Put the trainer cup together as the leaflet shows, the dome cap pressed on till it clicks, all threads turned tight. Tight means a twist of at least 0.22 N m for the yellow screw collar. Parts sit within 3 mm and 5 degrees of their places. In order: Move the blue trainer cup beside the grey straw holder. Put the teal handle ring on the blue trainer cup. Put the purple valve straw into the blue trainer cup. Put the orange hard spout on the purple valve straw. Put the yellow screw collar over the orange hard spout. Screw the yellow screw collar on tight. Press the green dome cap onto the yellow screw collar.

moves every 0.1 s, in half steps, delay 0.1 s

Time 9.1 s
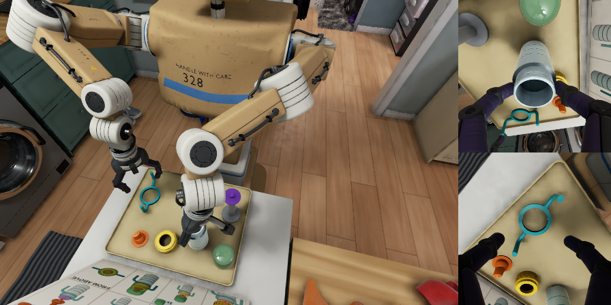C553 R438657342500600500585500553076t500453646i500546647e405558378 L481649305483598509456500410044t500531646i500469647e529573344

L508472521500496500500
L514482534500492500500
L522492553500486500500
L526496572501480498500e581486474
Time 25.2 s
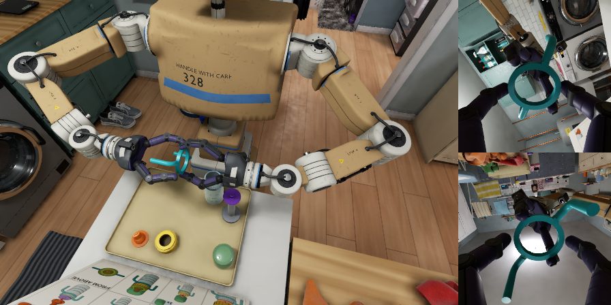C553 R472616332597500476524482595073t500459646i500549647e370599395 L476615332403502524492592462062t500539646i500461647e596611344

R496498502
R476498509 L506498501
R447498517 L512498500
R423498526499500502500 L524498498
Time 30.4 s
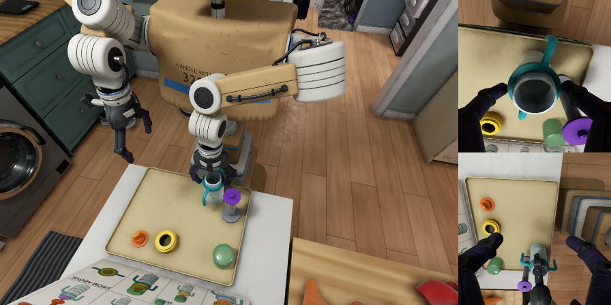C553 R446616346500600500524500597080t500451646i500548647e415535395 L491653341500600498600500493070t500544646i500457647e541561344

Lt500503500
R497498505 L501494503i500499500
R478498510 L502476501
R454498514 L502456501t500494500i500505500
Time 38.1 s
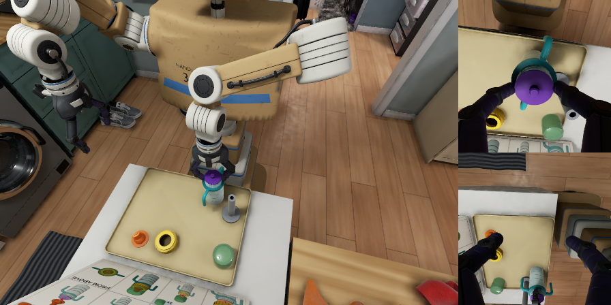C553 R417616354500600500524500597080t500451646i500548647e393537405 L491647341501600500600499493046t500531646i500468647e541555347

Lt500509500i500492500
Lt500507500i500494500
hold
L503494502t500501500
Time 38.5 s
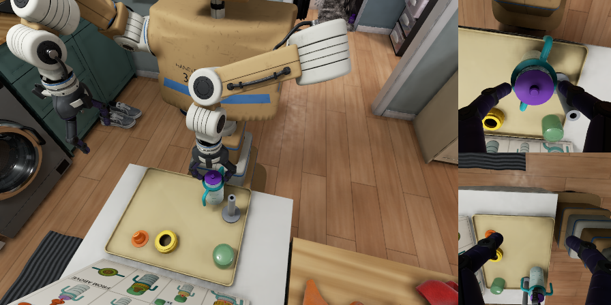C553 R417616354500600500524500597080t500451646i500548647e393537405 L491648341501600501600499493059t500538646i500462647e541555347

L504474500
L507452500
L521444492
L540450484
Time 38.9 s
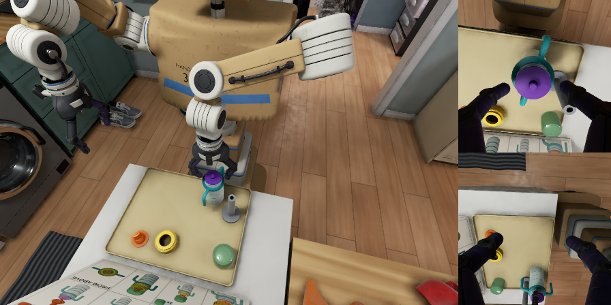C553 R417616354500600500524500597080t500451646i500548647e393537405 L492644341501600501600499493063t500540646i500461647e543552348

L566452472
L583450464e575470508
L588450462500500500500e576470513
L585452465e568476515
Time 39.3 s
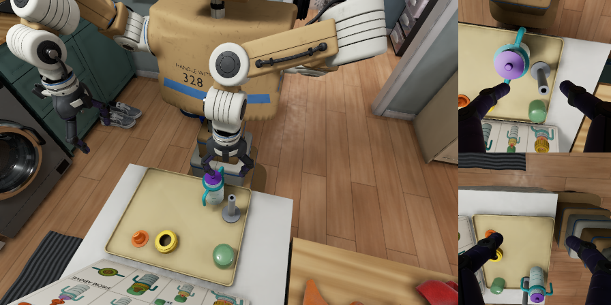C553 R417616354500600500524500597080t500451646i500548647e393537405 L504633335501600500600500493063t500540646i500460647e555546350

L566462472500500500500e549484511
L546472481e532490510
L524486491
L510494499
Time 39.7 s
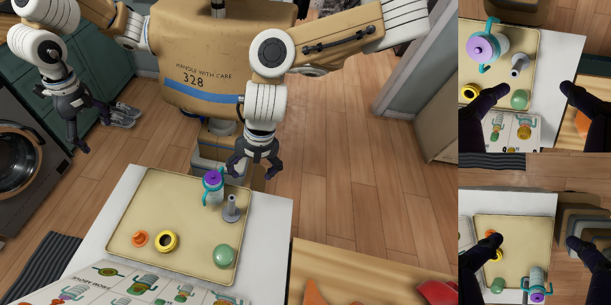C553 R417616354500600500524500597080t500451646i500548647e393537405 L518625329500600500600500493063t500540646i500460647e567542353

hold
hold
hold
B500508500
B501521500
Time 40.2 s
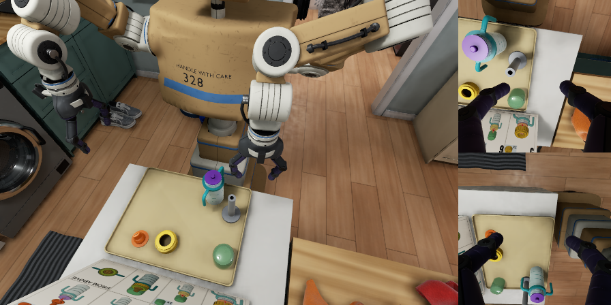C553 R417616354500600500524500597080t500451646i500548647e393537405 L519625328500600500600500493063t500540646i500460647e568542353

B501535500
B500547500
B500557499
B500560499
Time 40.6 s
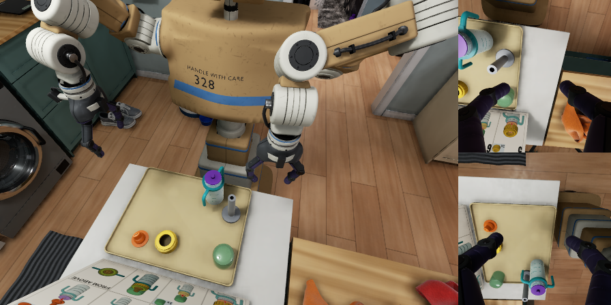C553 R429616350500600500524500597080t500451646i500548647e407537401 L531625325501600500600499493063t500540646i500460647e581542350

B500561500
B500557500
B501549500
B501537500
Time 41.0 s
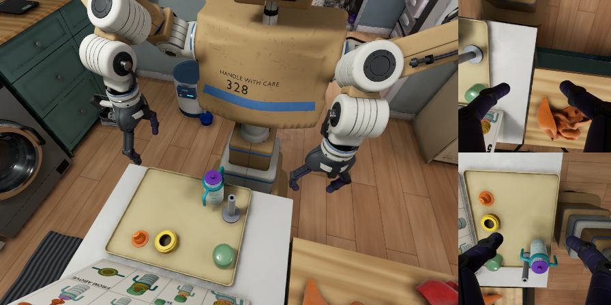C553 R454616345500600500524500597080t500451646i500548647e430537396 L555625319500600500600500493063t500540646i500460647e604542344

B500522500
hold
R494498506498500499500 L492496505
R498498503
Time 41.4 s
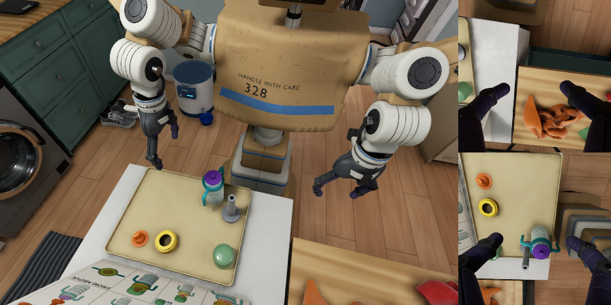C553 R464616342500600500524500597080t500451646i500548647e440537393 L566625317500600501600500493063t500540646i500460647e614542341

hold
hold
hold
hold
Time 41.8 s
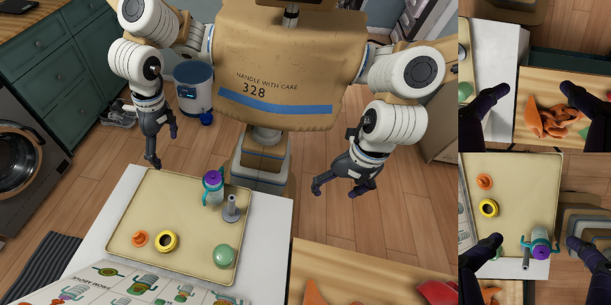C553 R464616342500600500524500597080t500451646i500548647e440537393 L565625316500600500600500493063t500540646i500460647e614542341

hold
R489516487500494500500t500511500i500489500 L493510512502494508500t500508500i500492500
R476534469500484500500t500513500i500488500 L486522519506486518500
R464554452500472500500i500488500e494540452 L484530523509478527500i500493500
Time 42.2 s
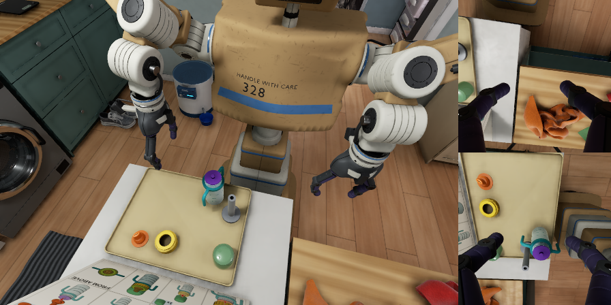C553 R463616342500600500524500597079t500452646i500548647e440537392 L565625317500600500600500493064t500540646i500460647e615543341

R457562444500460500500t500511500i500488500e493550446 L484530523511474532500
R453568439497450501500t500511500i500488500e493558442 L484528523513474536500
R453570439497444501500t500512500i500488500e496564441 L484524523516474535500
R452570440497442501500t500503499i500496499e503568441 L487524522517474534500
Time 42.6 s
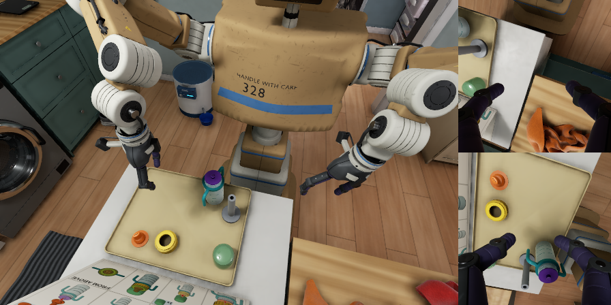C553 R454630329501600501496499600044t500470646i500531647e439547382 L560632322477597506597522512079t500548646i500452647e628552336

R450570439497440501500t500506498i500492498e510574441 L485524521519474535500
R451570438497444501500t500502500i500498500e521576442 L485524521521476534500
R451570438497450501500t500505499i500494499e534580441 L482526522523476535500
R458564449496464502500t500501501i500499501e537582447 L479528523524478533500
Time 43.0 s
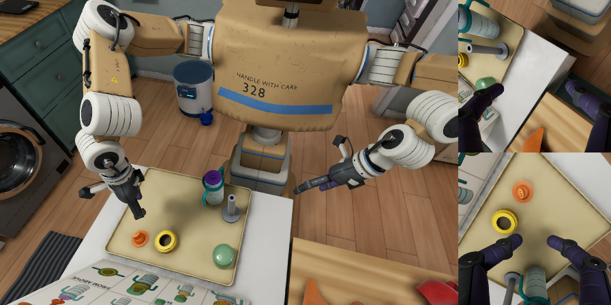C553 R445643318501600501461499592030t500476645i500523646e441561370 L556637325456589511587539531079t500548646i500452647e642565335

R467558459496474502500t500502500i500497500e539578456 L473534528524478533500
R481548477497486501500t500498501i500502501e528562470 L461542537520470529500
R492538490t500499500i500501500e514548481 L451546545517462522500
R497522501 L450542544516456519500
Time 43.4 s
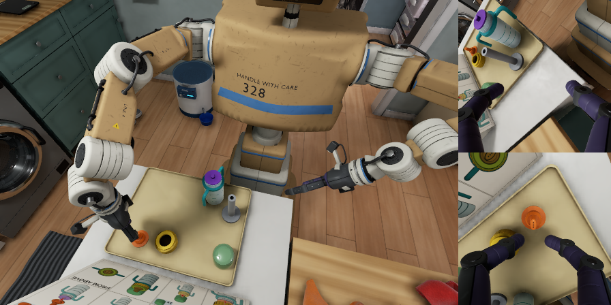C553 R437657307500600501440499580025t500479646i500521646e447575362 L551643330434574515569551552079t500548646i500452647e649579335

L455534540514454520500
R500498504 L459530536515452521500
L464526532516454524500
L462524531518456525500
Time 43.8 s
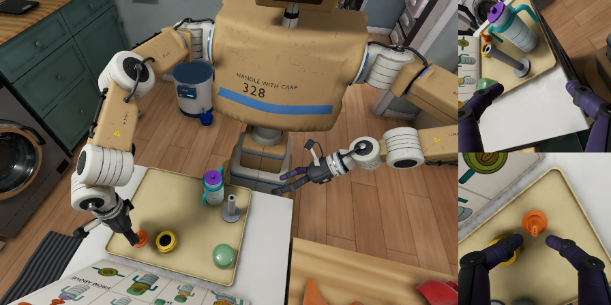C553 R437661306500600500439500579027t500478646i500522646e448578361 L539652338421561498537551578079t500548646i500452647e648592332

L463524529517458526500
L463522529517460529500
L465522530519460530500e481656559
R501498505 L466524529518460532500e471666586
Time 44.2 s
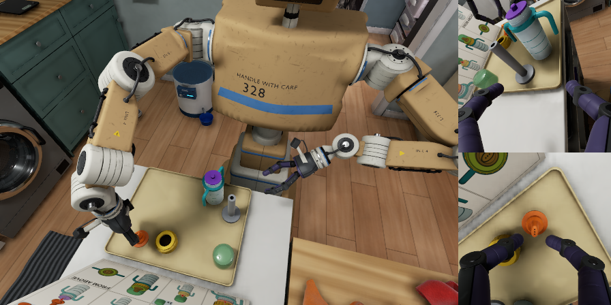C553 R437661306500600500439500579027t500478646i500522646e448578361 L532657343414548480503543590079t500548646i500452647e645615335

L466526529517460534500e461660607
L465528528518462536500e452640618
L462528528517464538500e445610614
L457530532517466538500e437586604
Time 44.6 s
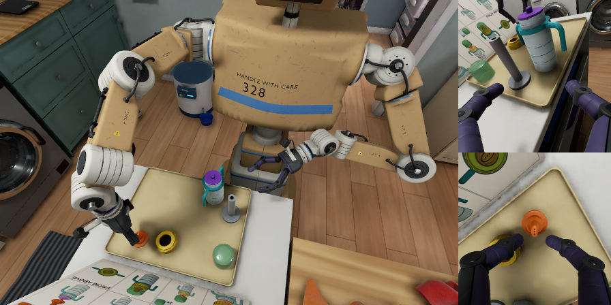C553 R437661306500600500439500579027t500478646i500522646e448579361 L524662348413532463470525592079t500548646i500452647e637646354

L450530535517468538500
L446528528511476532500
L444524515507484523500
L452514499
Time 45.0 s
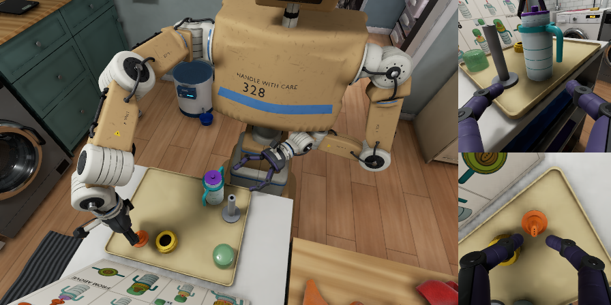C553 R437661307500600500439500579027t500478646i500522646e448579361 L515669353416516447447504585079t500548646i500452647e624660373

L462506486502498504500
L478500489
hold
L501496503
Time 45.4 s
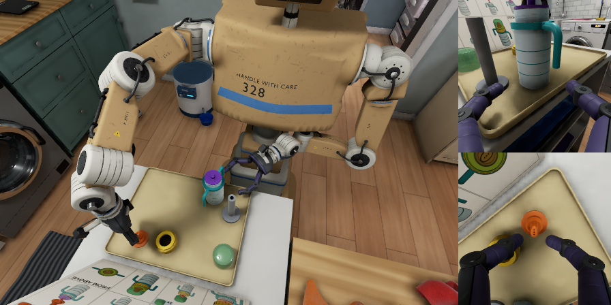C553 R437661306500600500439500579027t500478646i500522646e448579361 L507671352418513445444500583079t500548646i500452647e616662375

hold
hold
hold
R504498505
L503498502
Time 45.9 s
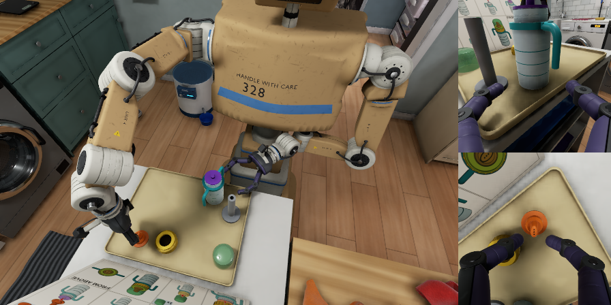C553 R437661306500600500439500579027t500478646i500522646e448579361 L507671352417513445444500583079t500548646i500452647e616662375

R503496507
hold
hold
hold
